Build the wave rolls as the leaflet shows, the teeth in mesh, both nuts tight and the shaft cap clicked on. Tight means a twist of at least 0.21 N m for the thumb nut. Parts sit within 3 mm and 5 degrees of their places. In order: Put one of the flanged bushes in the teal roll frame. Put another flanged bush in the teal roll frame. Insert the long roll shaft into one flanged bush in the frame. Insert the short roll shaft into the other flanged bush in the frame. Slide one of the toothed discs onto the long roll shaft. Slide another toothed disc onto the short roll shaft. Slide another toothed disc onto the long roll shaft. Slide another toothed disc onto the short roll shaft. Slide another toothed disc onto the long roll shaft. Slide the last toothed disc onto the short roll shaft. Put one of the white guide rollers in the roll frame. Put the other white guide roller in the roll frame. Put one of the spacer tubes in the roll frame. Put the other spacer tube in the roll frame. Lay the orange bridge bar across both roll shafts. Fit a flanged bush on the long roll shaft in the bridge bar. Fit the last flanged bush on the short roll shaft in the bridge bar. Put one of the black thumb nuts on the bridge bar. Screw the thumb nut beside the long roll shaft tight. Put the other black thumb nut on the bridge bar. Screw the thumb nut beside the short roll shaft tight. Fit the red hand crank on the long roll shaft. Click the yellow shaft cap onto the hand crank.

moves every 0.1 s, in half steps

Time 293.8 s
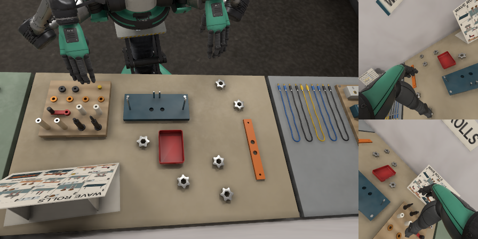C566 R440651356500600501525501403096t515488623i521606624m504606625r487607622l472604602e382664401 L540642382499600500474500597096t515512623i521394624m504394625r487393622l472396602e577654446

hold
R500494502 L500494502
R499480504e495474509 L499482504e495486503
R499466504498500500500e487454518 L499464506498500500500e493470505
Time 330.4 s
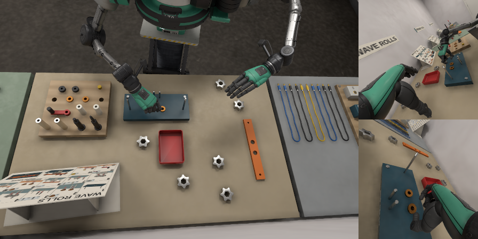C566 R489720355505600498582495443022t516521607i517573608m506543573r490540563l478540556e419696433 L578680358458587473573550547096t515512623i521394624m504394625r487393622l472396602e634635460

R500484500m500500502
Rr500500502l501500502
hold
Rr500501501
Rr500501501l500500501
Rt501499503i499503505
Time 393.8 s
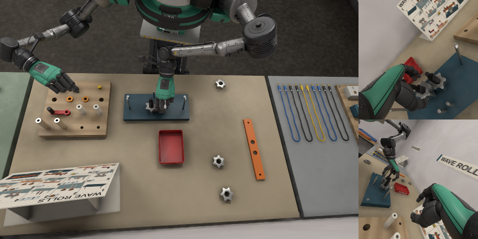C566 R418680350545586477577450461019t515523624i515571626m506543574r490540566l478539560e402684438 L502706355504600498510502599060t515490624i524415625m506416625r490460564l478461557e576617367

L505400497l501500502e533442525
L516402488500502500500e546450530
L542434463502508500500r500500501e576474533
L569476438502516500500l500500501e600502537
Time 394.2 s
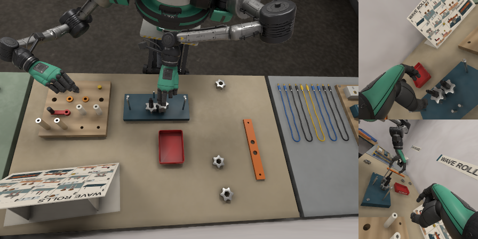C566 R417680350545586477577449461019t515523624i515571626m506543574r490540566l478539560e402684438 L506687352504600498513502599060t515490624i524415625m506416625r490459566l479461559e587607373

L584502422502518501500e605522540
L586514421500518502500e597530542
L584518422500518502500e580530542
L580524425500518502500e574544540
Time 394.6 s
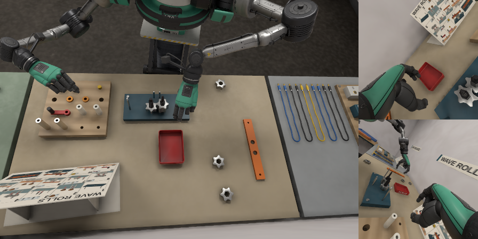C566 R418680350545586477577450461019t515523624i515571626m506543574r490540566l478539560e402684438 L523689336502600499526501597060t515490624i524415625m506416625r490459566l479461560e607612382

L580526425500518502500e562550536
L582530424500518500500e553556532
L582534424500518500500e539550525
L580538425500518502500e525534519
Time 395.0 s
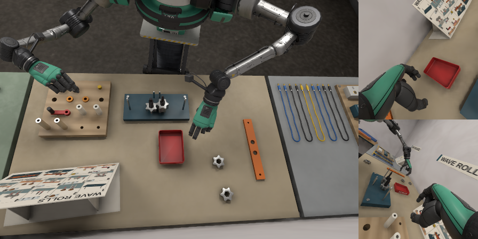C566 R418680350545586477577450461019t515523624i515571626m506543574r490540566l478539560e402684438 L540696320502600499538500593060t515490624i524415625m506416625r490459566l479461560e618623388

L578538425500516502500
L577544428500516500500
L576548430500516500500
L572554433500516500500
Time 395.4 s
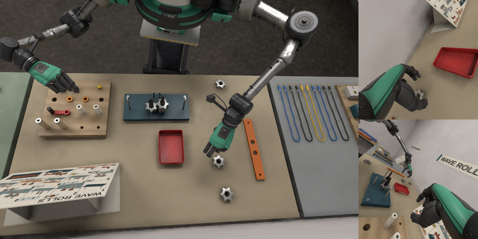C566 R418680350545586477577450461019t515523624i515571626m506543574r490540566l478539560e402684438 L557705305501600500549500587060t515490624i524415625m506416625r490459566l479461560e618628388

L562556442499514502500
L549556455498512500500
L530550472498508500500
L513540486
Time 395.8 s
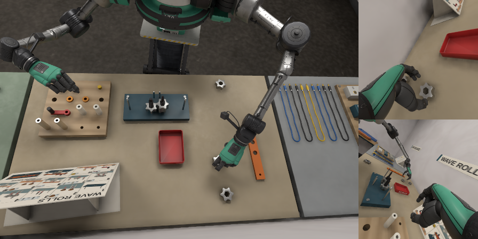C566 R418680350545586477577450461019t515523624i515571626m506543574r490540566l478539560e402684438 L567716295500600500556500583060t515490624i524415625m506416625r490459566l479461560e615635384

L505522495
hold
L500500500
hold
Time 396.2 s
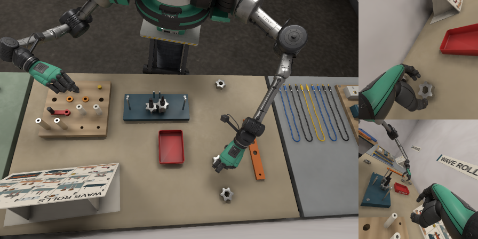C566 R418680350545586477577450461019t515523624i515571626m506543574r490540566l478539560e402684438 L568719295500600499556501583060t515490624i524415625m506416625r490459566l479461560e615637384

hold
hold
L498510500
L499522502e492502492
L499532502
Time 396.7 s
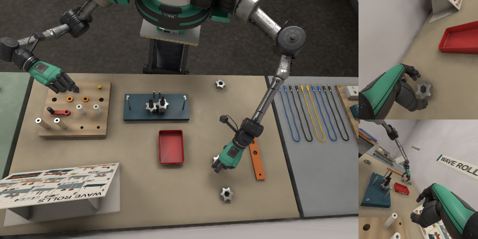C566 R418680350545586477577450461019t515523624i515571626m506543574r490540566l478539560e402684438 L568723295500600499556500583060t515490624i524415625m506416625r490459566l479461560e614637383

L500532500
L500530500
L500522500
hold
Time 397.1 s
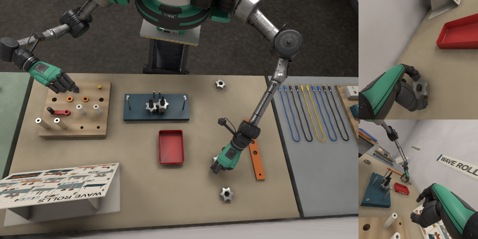C566 R418680350545586477577450461019t515523624i515571626m506543574r490540566l478539560e402684438 L568728295500600500556500583060t515490624i524415625m506416625r490459566l479461560e612640382

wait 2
L500500500
Lt500497500i500503500m500503500
Lt500494500i500505500m500505500
L500502500
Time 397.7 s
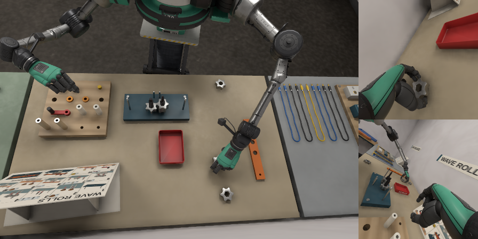C566 R418680350545586477577450461019t515523624i515571626m506543574r490540566l478539560e402684438 L568728295500600499556501583053t515487624i524419626m506419625r490459566l479461560e612640382

Lt500495500i500505500m500505500
Lt500496500i500505500m500505500
Li500505500
Lt500496500i500501500m500504500
Lt500501500i500501500m500500501
Lt501492499i499505499m500503499r500500499l500500499
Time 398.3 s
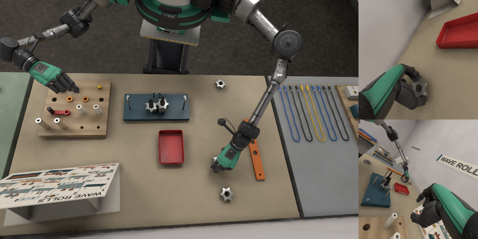C566 R418680350545586477577450461019t515523624i515571626m506543574r490540566l478539560e402684438 L568729295500600499556501583045t515483624i524423626m506424625r490459566l479461560e612640382

Lt501484497i499509498m500507498r500500497l501500497
Lt502479496i499511498m500510497
Lr500500497l501499497
Lt502479495i499512498m499510497r500500497l501500497
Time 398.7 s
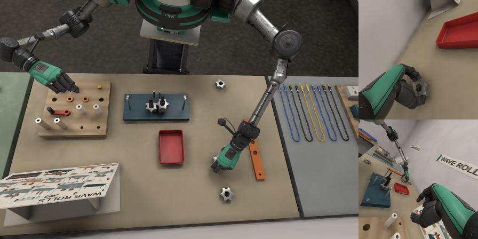C566 R418680350545586477577450461019t515523624i515571626m506543574r490540566l478539560e402684438 L568729295500600499556501583040t515480624i523424625m507426625r490460563l479460556e612641382

Li499513498l500500498
Lr500500497l500500498
L500494500r500500497l500500498
L498480500
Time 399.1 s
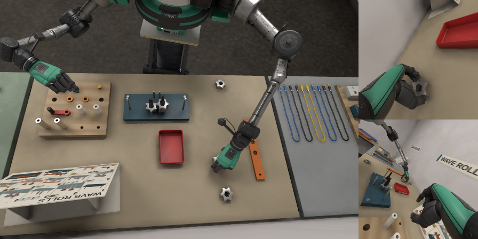C566 R418680350545586477577450461019t515523624i515571626m506543574r490540566l478539560e402684438 L568728295500600499556500583040t515480624i523424625m506426625r490460559l479461553e612640382

L494458501r500499497l500499498
L478438503500498500500
L461426508
L442424514e495452495
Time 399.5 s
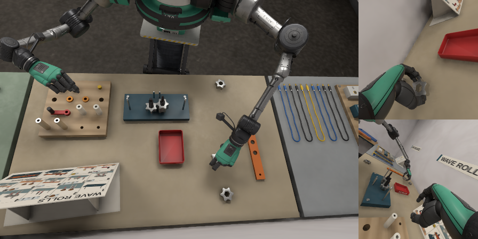C566 R418680350545586477577450461019t515523624i515571626m506543574r490540566l478539560e402684438 L562716296500600499555501583040t515480624i523424625m506426625r490459557l478460552e614635383

L427426520500498500500r499499499l500499499e490454492
L414436527502496500500e490472494
L410444534502496500500e487482491
L411452540500496500500e480476486
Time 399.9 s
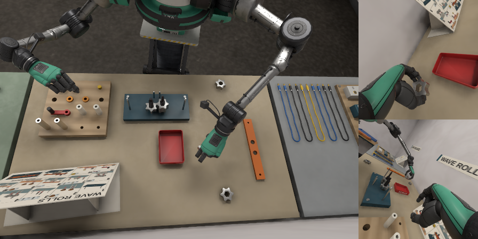C566 R418680350545586477577450461019t515523624i515571626m506543574r490540566l478539560e402684438 L544703302500600500553500585040t515480624i523424625m506426625r490458556l478459551e612628382

L411458547e478472487
L410462553500498500500e476476485
L411468559500496500500e473480484
L417472564e471480484
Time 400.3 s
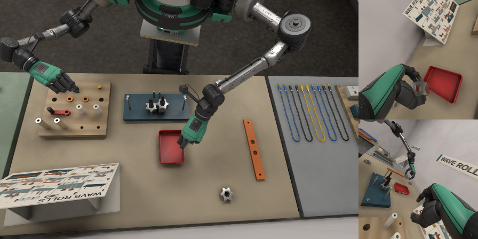C566 R418680350545586477577450460019t515523624i515571626m506543574r490540566l478539560e402684438 L526696313500600499551500586040t515480624i523424625m506426625r490458556l478459551e607623379

L418474569500498500500e470476485
L423480574502498500500
L424480576502496500500
L427484582500496500500
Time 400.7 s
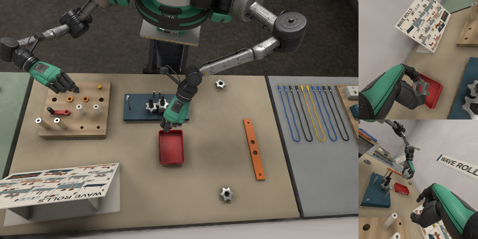C566 R418680350545586477577450461019t515523624i515571626m506543574r490540566l478539560e402684437 L510692328501600500549500587040t515480624i523424625m506426625r490458556l478459551e600619375

L430488585
L435494586500498500500e452484481
L438498585
L447500579502498500500
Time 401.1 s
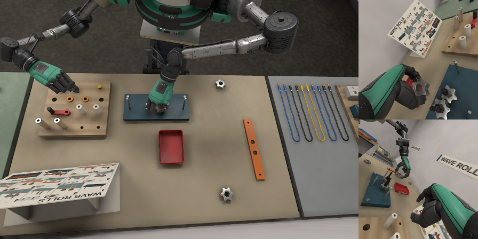C566 R418680350545586477577450461019t515523624i515571626m506543574r490540566l478539560e402684437 L496692346501600499548500588040t515480624i523424625m506426625r490458556l478459551e590616371

L457506568
L471512550500498500500
L481516531
L492510516
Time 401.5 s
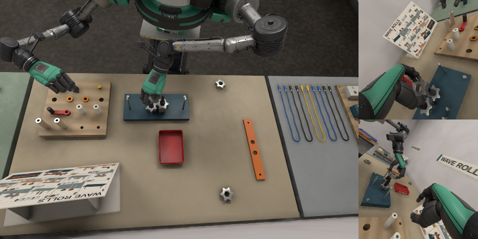C566 R418680350545586477577450461019t515523624i515571626m506543574r490540566l478539560e402684438 L490694355501600500547500588040t515480624i523424625m506426625r490458556l478459551e582617368

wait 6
L500498500
hold
hold
hold
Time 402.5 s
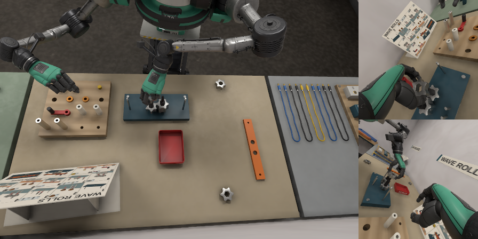C566 R418680350545586477577450461019t515523624i515571626m506543574r490540566l478539560e402684438 L490695355501600500547500588040t515480624i523424625m506426625r490458556l478459551e582618368

L500506498502500501500t501480495i500512498r500499499
L498514499503502503500e498508499
L500524498e495512497
Re500502500 L500528500e495512495
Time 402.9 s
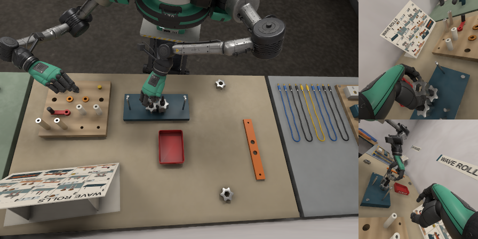C566 R418680350545586477577450461019t515523624i515571626m506543574r490540566l478539560e402683438 L490698355499600501548499588040t515480624i524424625m506426625r490457556l478459551e582619368

L500530502e495516495
L500518500e497512497
L500508500e497502497
L500510502
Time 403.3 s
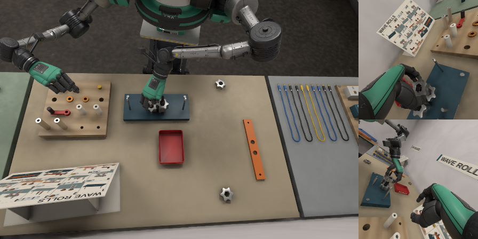C566 R418680350545586477577450461019t515523624i515571626m506543574r490540566l478539560e402684437 L490703355499600501548499588040t515480624i524424625m506426625r490457556l478459551e581622367

L500514502
L500522502
L500532500
L500540500
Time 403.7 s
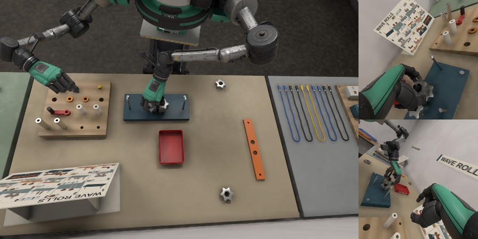C566 R418680350545586477577450461019t515523624i515571626m506543574r490540566l478539560e402684438 L490709355499600501548499588040t515480624i524424625m506426625r490457556l478459551e580625366

L500538500
L500526500
L500512502
L500502502
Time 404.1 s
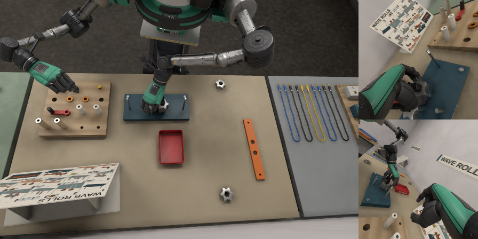C566 R418680350545586477577450461019t515523624i515571626m506543574r490540566l478539560e402684437 L490714355499600501548499588040t515480624i524425625m506426625r490457556l478459551e579629365

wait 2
L500500500t501489498i500506499m500505499
Lt499500500i500501500m500501500
Lt500501500i500499500m500499500
Lt500501500i500498500m500498500
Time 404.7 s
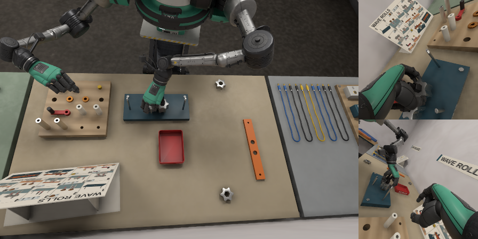C566 R418680350545586477577450461019t515523624i515571626m506543574r490540566l478539560e402684437 L490714355499600501548499588044t514483624i524423625m506425625r490457556l478459551e579629365

L500500502t500501500i500497500m500497500
L500500502500498500500t500502500i500497500m500497500
Lt501503500i500497500m500497500
L500500500t501503500i500499500r500501502l500501501
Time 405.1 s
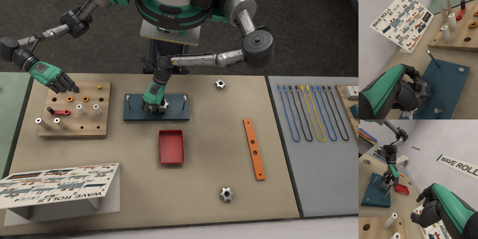C566 R418680350545586477577450461019t515523624i515571626m506543574r490540566l478539560e402684437 L490714355499600501547500588050t515485624i524420625m507422625r490457556l478459551e579629365

L500496500i500499500m500498500r500501504l500501503
L500480500t500505500i500496500m500495500r500503504l501502506e500480502
L502458500m500495500r500501506
L500432500r500501503l501500502
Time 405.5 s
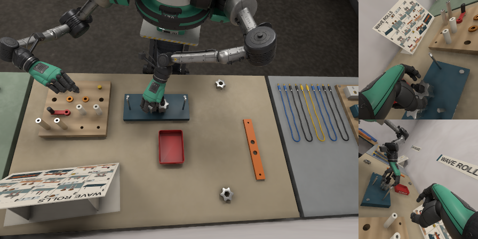C566 R418680350545586477577450461019t515523624i515571626m506543574r490540566l478539560e402684438 L490708355499600501547500588058t515490624i524416625m507417625r490460562l479461556e579626366

L501414498500502500500r500500502l500500502
L512404489502506501500r500500502e538446522
L527406477503510505500l501501503e559452531
L551426465506520509500r500500502l500500502
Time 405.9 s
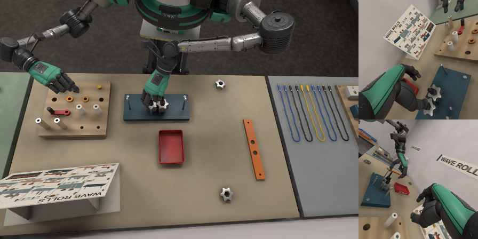C566 R417680350545586477577449461019t515523624i515571626m506543574r490540566l478539560e402684438 L493689352497600502552500586060t515491624i524416625m507416625r490460564l479461558e588616370

L576454457512528514500r500500502l500500502
L595480467514532515500l500500501
L603496483514534515500
L605508507514532513500
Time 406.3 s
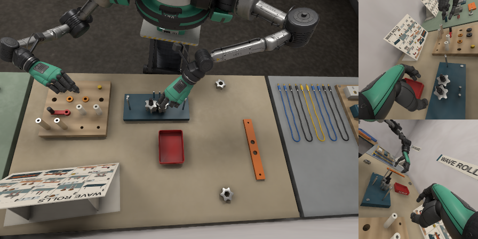C566 R418680350545586477577450461019t515523624i515571626m506543574r490540566l478539560e402684438 L512685347488598513570499571060t515491624i524416625m507416625r490460566l478461560e612620383

L605518526514530513500
L603522541513528511500
L598524548513526509500
L594528555512524507500
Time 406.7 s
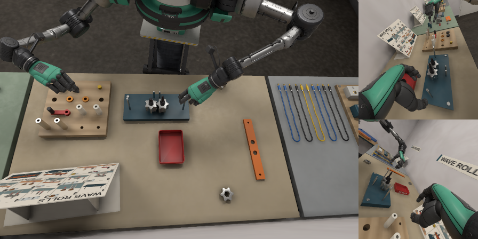C566 R418680350545586477577450461019t515523624i515571626m506543574r490540566l478539560e402684438 L533689356483596523582501557060t515491624i524416625m507416625r490460566l478461560e629630402

L591530562514524505500
L588532565513522503500
L585532568511520503500
L583536570511520503500
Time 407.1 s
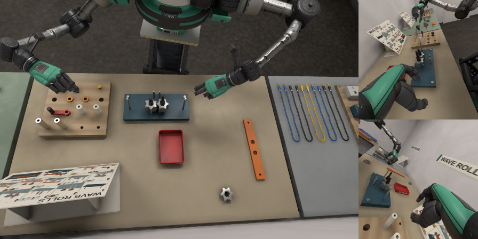C566 R418680350545586477577450461019t515523624i515571626m506543574r490540566l478539560e402684438 L551696369483593532589501545060t515491624i524416625m507416625r490460566l478461560e636637422

L582538573511518503500e509526588
L578540574511518502500e504528583
L574544575511518502500
L572550575510516500500
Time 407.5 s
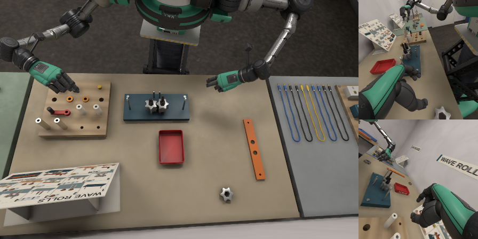C566 R418680350545586477577450461019t515523624i515571626m506543574r490540566l478539560e402684438 L567704385484591539594502535060t515491624i524416625m507416625r490460566l478461560e637642440

L569554572510514500500
L558556560508512500500
L544558547508510500500
L528552530
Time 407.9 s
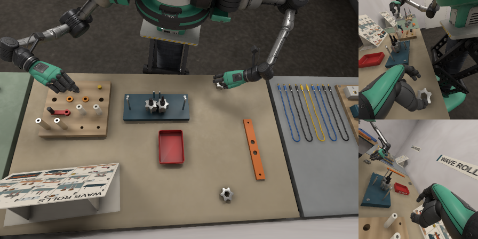C566 R418680350545586477577450461019t515523624i515571626m506543574r490540566l478539560e402684438 L578716397486588545596501528060t515491624i524416625m507416625r490460566l478461560e636642450

L514542515e503490489
L506524507e503490485
L502508501500502498500
hold
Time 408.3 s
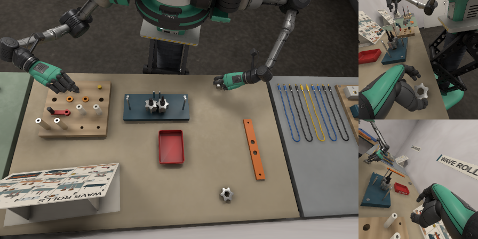C566 R418680350545586477577450461019t515523624i515571626m506543574r490540566l478539560e402684438 L579720398487588545596500527060t515491624i524416625m507416625r490460566l478461560e637641448

hold
hold
L500510500
L500522498
L500532498e505492468
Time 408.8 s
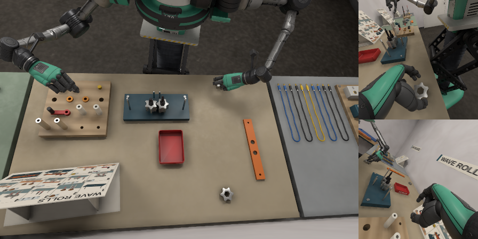C566 R418680350545586477577450461019t515523624i515571626m506543574r490540566l478539560e402684438 L579722398488588545596500527060t515491624i524416625m507416625r490460566l478461560e637641446

L500534498500502500500e505488460
L500528498e504488466
L500520498e501496477
L500510500e502496489
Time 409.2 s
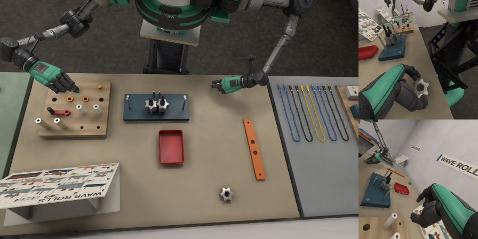C566 R418680350545586477577450461019t515523624i515571626m506543574r490540566l478539560e402684438 L579728397488588545597500526060t515491624i524416625m507416625r490460566l478461560e638638440

L500504502
hold
hold
Lt500494500i500505500m500505500
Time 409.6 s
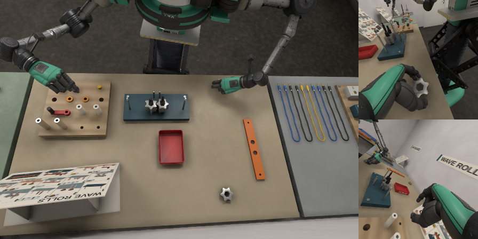C566 R418680350545586477577450461019t515523624i515571626m506543574r490540566l478539560e402684438 L579729397488588545597500526060t515490624i524416625m507416625r490460566l478461560e638638439

L500502500
Li500505500m500505500
L500500500t500496500i500505500m500505500
Lt500496500i500505500
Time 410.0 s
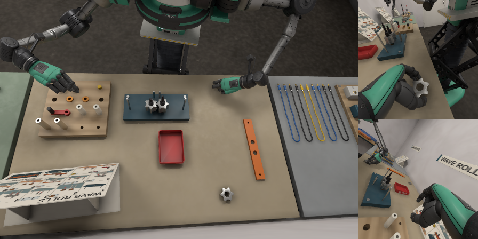C566 R418680350545586477577450461019t515523624i515571626m506543574r490540566l478539560e402684438 L579729397488588545597500526047t515484624i524422625m507423625r490460566l478461560e638638439

Li499500500m500505500
Lt500496500m500505500
Lt500501500i500501500m499500500
Lt501493499i500506499m499503499r500500499l501500499
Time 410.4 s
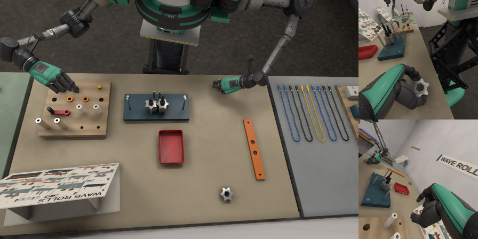C566 R418680350545586477577450461019t515523624i515571626m506543574r490540566l478539560e402684438 L579729397488588545597500526044t515483624i524423625m506425625r490460566l478461560e638638439

Lt501485497i500510499m499507498r500500497l501500497
Lt502479495i499511498m500510497
Lt502480496r500500497l501500497
Lt502479495i499512498m500511497r500500497l501500497
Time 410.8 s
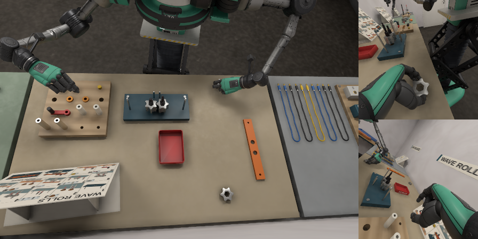C566 R418680350545586477577450461019t515523624i515571626m506543574r490540566l478539560e402684438 L579729397488588545597500526040t515480624i523425625m507426625r490460562l479461556e638638439

hold
L500496500r500500497l500500498
L500480498r500499497l500500498
L495460495
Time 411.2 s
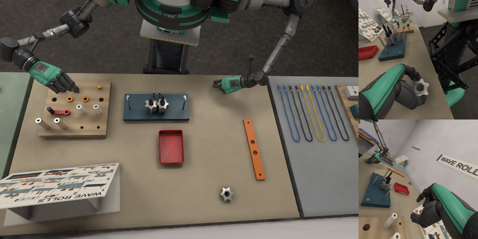C566 R418680350545586477577450461019t515523624i515571626m506543574r490540566l478539560e402684438 L579727397488588545596500526039t515480624i523426625m507427625r490460559l479461554e638638440

L484440485500498500500r500499498l500499498
L471428472500496500500
L455424458500496500500
L442428448502494501500r500499499l500499499
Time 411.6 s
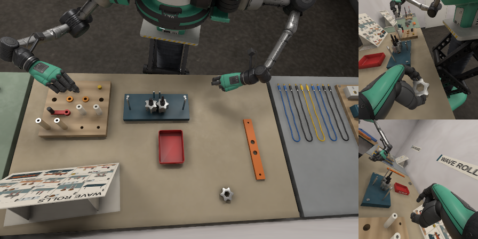C566 R418680350545586477577450461019t515523624i515571626m506543574r490540566l478539560e402684438 L572712390487589545596500529039t515480624i523426625m507427625r490459557l479460552e638637441

L434436442502494501500
L429444439500492500500
L425448438500492500500r499499499l500499499
L423452438498492500500
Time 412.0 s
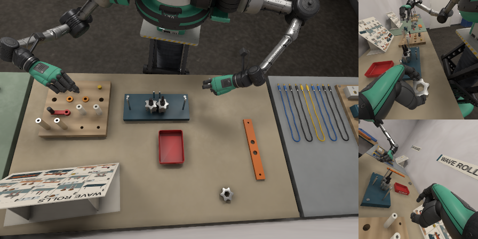C566 R418680350545586477577450461019t515523624i515571626m506543574r490540566l478539560e402684438 L557701377484588545594500534039t515480624i523426625m507427625r490458556l478459551e637637427

L420456441498492500500
L416458442498490500500
L414462445500488500500
L413464447500488500500e465484416
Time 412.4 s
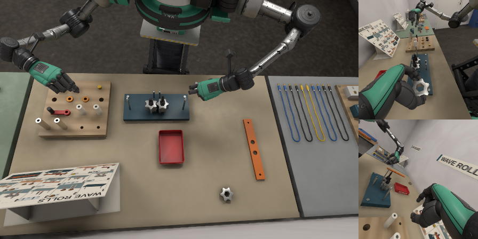C566 R418680350545586477577450461019t515523624i515571626m506543574r490540566l478539560e402684438 L539693365482588544592499540039t515480624i523426625m507427625r490458556l478458551e632636410

L408466452498488500500e460480419
L405468457498488500500e454480423
L403474466498488500500e449482426
L401480473498486500500e449480434
